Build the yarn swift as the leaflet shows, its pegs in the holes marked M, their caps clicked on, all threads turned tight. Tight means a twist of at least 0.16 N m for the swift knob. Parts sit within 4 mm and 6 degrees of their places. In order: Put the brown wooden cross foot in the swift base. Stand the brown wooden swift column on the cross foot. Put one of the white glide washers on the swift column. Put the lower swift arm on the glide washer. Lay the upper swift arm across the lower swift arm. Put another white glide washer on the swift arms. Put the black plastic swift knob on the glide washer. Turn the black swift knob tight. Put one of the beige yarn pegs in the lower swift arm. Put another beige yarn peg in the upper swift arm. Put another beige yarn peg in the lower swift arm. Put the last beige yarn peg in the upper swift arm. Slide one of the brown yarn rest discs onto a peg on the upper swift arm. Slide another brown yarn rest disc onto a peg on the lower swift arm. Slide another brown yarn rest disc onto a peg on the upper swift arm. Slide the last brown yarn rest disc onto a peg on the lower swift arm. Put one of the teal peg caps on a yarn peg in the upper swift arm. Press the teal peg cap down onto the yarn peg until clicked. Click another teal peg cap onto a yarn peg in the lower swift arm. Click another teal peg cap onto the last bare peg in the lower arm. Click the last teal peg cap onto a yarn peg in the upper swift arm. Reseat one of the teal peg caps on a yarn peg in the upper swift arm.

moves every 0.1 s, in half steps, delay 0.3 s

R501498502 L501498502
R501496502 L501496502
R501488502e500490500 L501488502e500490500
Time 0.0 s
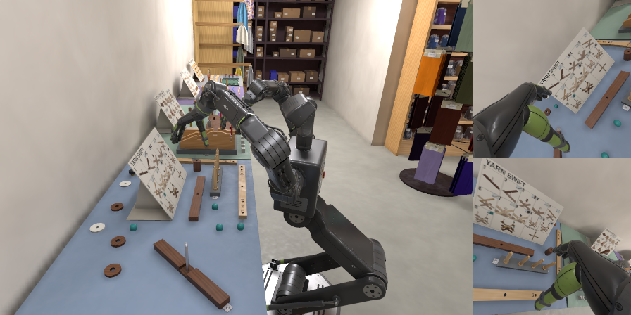C525 R496618584500600500406500535096t515488623i521606624m504606625r487607622l472604602e555586642 L458604508500600500593500464096t515512623i521394624m504394625r487393622l472396602e522582441

R501478502e500478500 L501476502e500478500
R500466500e500466500 L501466502e500466500
R501458502e500460500 L501458502e500460500
R503450501e499456498 L501450502e501456502
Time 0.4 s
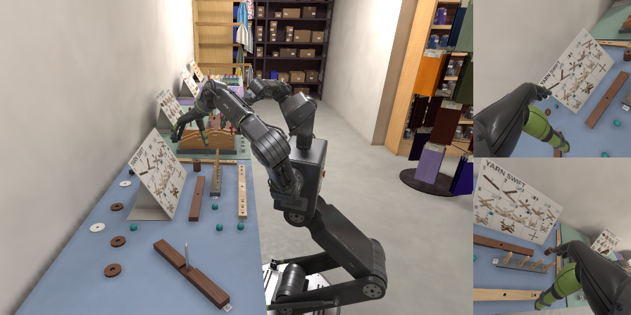C525 R496615584500600500406500535096t515488623i521606624m504606625r487607622l472604602e555584641 L457601508500600500593500464096t515512623i521394624m504394625r487393622l472396602e522579441

R503448501e501456497 L503446501e501454504
R501454502e499458498 L503452501e501458502
R501458502e500460500 L501458502e500460500
R501458502e500460500 L501458502e500460500
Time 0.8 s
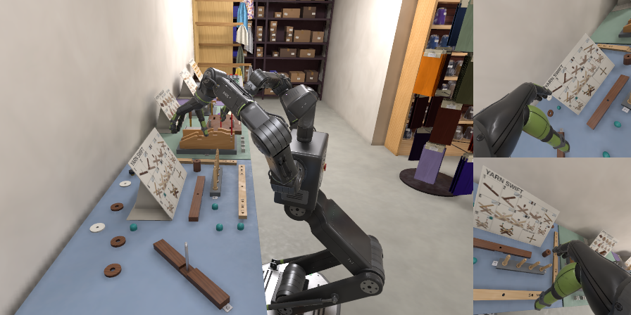C525 R496605584500600500406500535096t515488623i521606624m504606625r487607622l472604602e555575641 L457591508500600500593500465096t515512623i521394624m504394625r487393622l472396602e522570441

R501460502e500460500 L501460502e500460500
R503458501e500460500 L503458501e500460500
R503460501e500460500 L502460499e499460498
R502458499e500458500 L503456501e500458500
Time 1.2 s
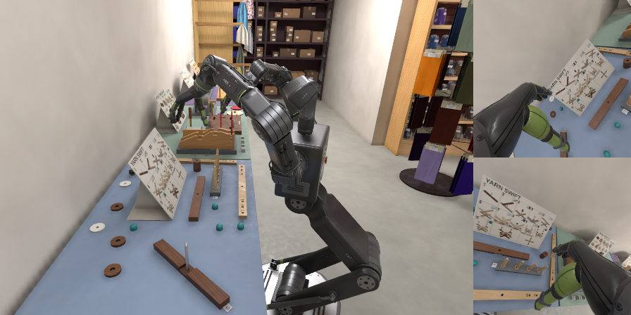C525 R496596584500600500406500535096t515488623i521606624m504606625r487607622l472604602e555566641 L457582508500600500593500464096t515512623i521394624m504394625r487393622l472396602e522561442

R501460502e500458500 L501458502e500458500
R501458502e500458500 L501458502e500458500
R503456501e500458500 L503458501e499460498
R503456501e500458500 L503458501e499460498
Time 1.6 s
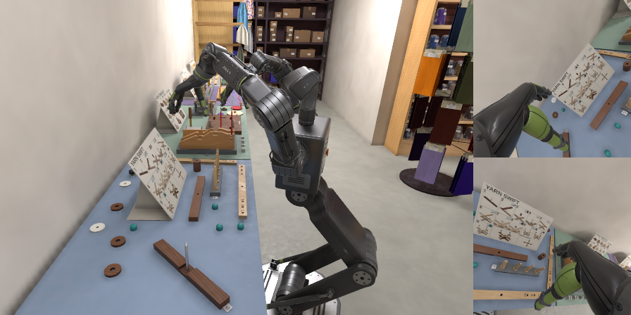C525 R496587584500600500406500535096t515488623i521606624m504606625r487607622l472604602e555557641 L457573508500600500593500464096t515512623i521394624m504394625r487393622l472396602e522552442

R503456501e500458500 L503456501e500458500
R503456501e500458500 L503456501e500458500
R503458501e500458500 L503458501e500458500
R503458501e500458500 L503458501e500458500
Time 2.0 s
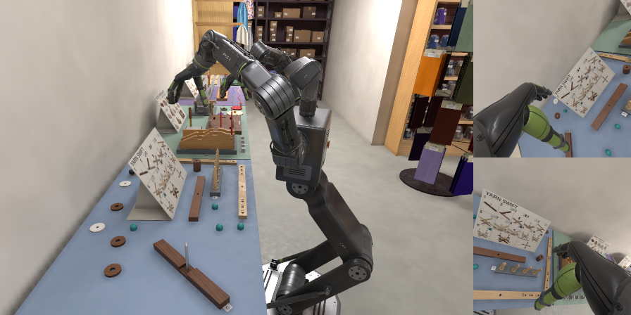C525 R496578584500600500406500535096t515488623i521606624m504606625r487607622l472604602e555548641 L457564508500600500593500464096t515512623i521394624m504394625r487393622l472396602e522544441

R503458501e500458500 L503456501e500458500
R503464501e499460503 L503462501e499460498
R503474501e499466503 L503472501e501466496
R503486501e499480503 L503484501e501480496
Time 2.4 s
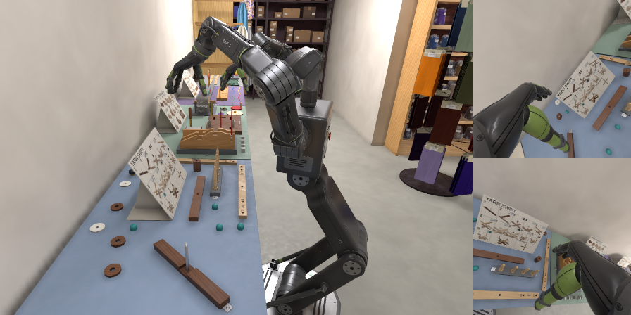C525 R496569584500600500406500535096t515488623i521606624m504606625r487607622l472604602e555539641 L457555508500600500593500464096t515512623i521394624m504394625r487393622l472396602e522534441

hold
hold
hold
hold
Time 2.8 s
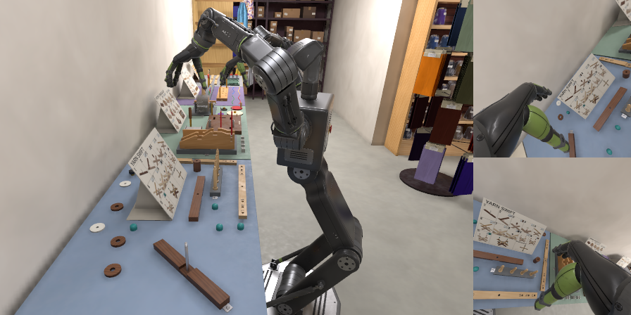C525 R496566584500600500406500535096t515488623i521606624m504606625r487607622l472604602e555534642 L457552508500600500593500464096t515512623i521394624m504394625r487393622l472396602e522530441

L504496501
L502498499
L499498490500496500500
L490500470501488502500
L480504448501480504500e516510484
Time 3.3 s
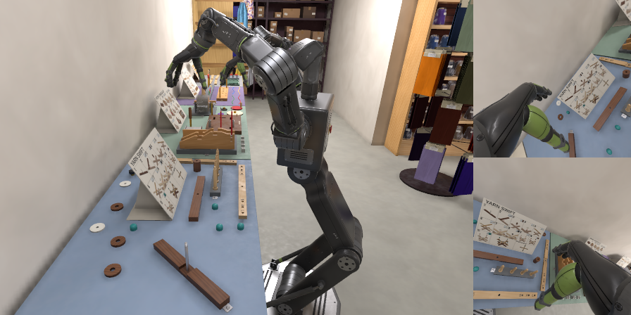C525 R496566584500600500406500535096t515488623i521606624m504606625r487607622l472604602e555534642 L457552508500600500593500464096t515512623i521394624m504394625r487393622l472396602e522530441

L472510425499474504500e520512478
R504496499 L469514403499466504500e524518473
L468520388501460504500e525524468
L470530375501458504500e527528463
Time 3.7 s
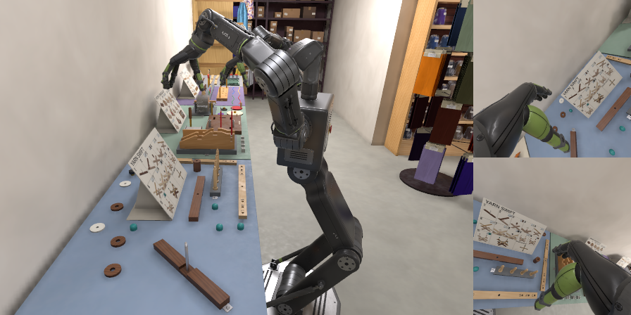C525 R496566584500600500406500535096t515488623i521606624m504606625r487607622l472604602e555534642 L453553500498600501597502475096t515512623i521394624m504394625r487393622l472396602e525532437

L474538367501456502500e527532463
L482548367500456500500e526536464
L487556371500458500500e524540464
L493560380499462498500e521538468
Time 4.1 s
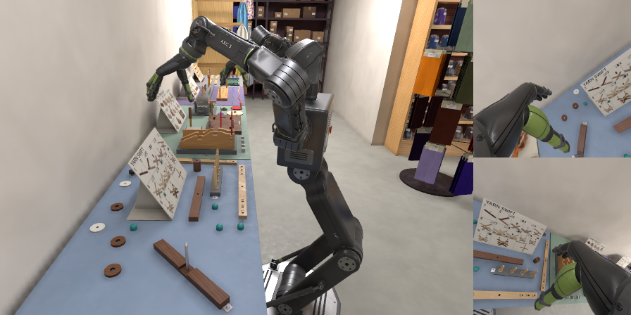C525 R496566584500600500406500535096t515488623i521606624m504606625r487607622l472604602e555534642 L446559475496600501600504504096t515512623i521394624m504394625r487393622l472396602e531538429

L500564394499466496500
L503562410499470496500
L504558427499474496500
L506548443497480497500e507526485
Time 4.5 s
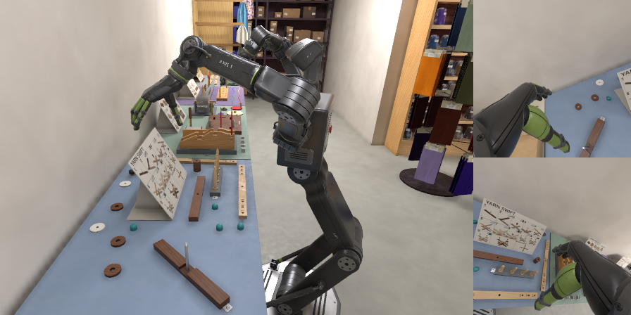C525 R496566584500600500406500535096t515488623i521606624m504606625r487607622l472604602e555534642 L443572447497600501594502533096t515512623i521394624m504394625r487393622l472396602e535547422

L506536462497486497500e502522489
L505522477497492499500e502514493
L503508490497496499500e501506497
hold
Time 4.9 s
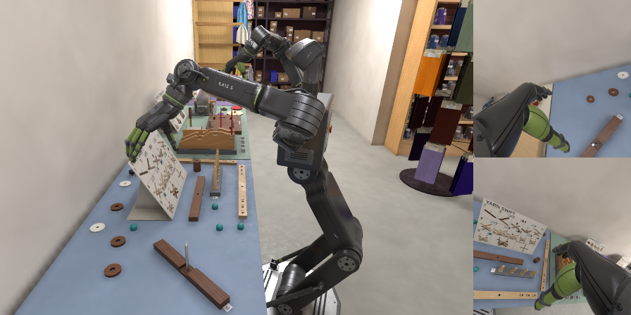C525 R496566584500600500406500535096t515488623i521606624m504606625r487607622l472604602e555534642 L444584432499600501587500549096t515512623i521394624m504394625r487393622l472396602e537553419

hold
hold
hold
hold
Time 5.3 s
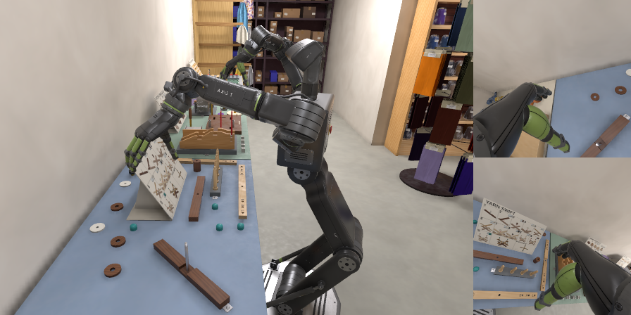C525 R496566584500600500407500535096t515488623i521606624m504606625r487607622l472604602e555534642 L444586430500600500586500551096t515512623i521394624m504394625r487393622l472396602e537554418

hold
L505496502
L506494504
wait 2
L503498501
